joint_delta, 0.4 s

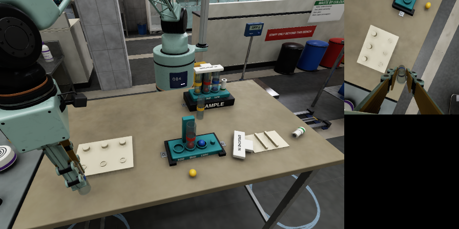R joints 28 54 63 0 62 -132, 911 -463 967, 1 0 -100, 97 25 0, 31. Torso joints 112. Base. Camera 1230 -269 1369, -77 15 -61, 21 98 -2

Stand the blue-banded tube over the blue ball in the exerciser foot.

R474435540499528572494
